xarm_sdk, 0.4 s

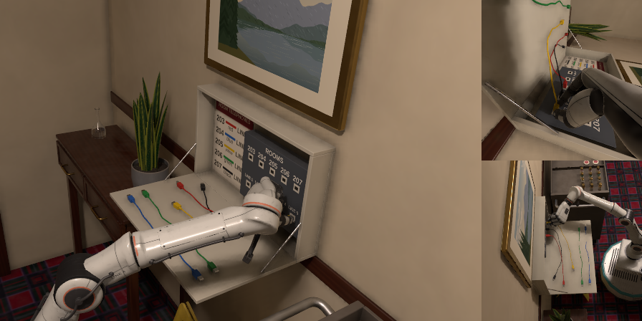R 757 183 108, 80 31 -51, -36 93 0, 0, tips 22 51 176, 23 80 177, 9 64 89, -14 60 80, -31 59 72. Base. Camera 298 -845 821, 27 86 -44, 96 -26 7
arm.set_servo_cartesian([756.9, 183.0, 108.5, 179.8, 59.0, -158.8])
arm.set_gripper_position(0)
arm.move_thumb(21.9, 50.8, 176.0)
arm.move_index(22.9, 80.0, 177.4)
arm.move_middle(9.5, 64.2, 88.7)
arm.move_ring(-14.0, 60.1, 79.9)
arm.move_little(-30.8, 59.1, 72.4)
base.move(0.0, 0.0, 0.0)

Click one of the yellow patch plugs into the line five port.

arm.set_servo_cartesian([768.2, 187.7, 106.9, 179.7, 59.1, -158.8])
arm.move_thumb(24.8, 81.7, 163.9)
arm.move_index(28.5, 52.0, 164.4)
arm.move_middle(9.4, 63.6, 89.1)
arm.move_ring(-14.2, 60.2, 79.9)
arm.move_little(-30.2, 59.0, 72.8)
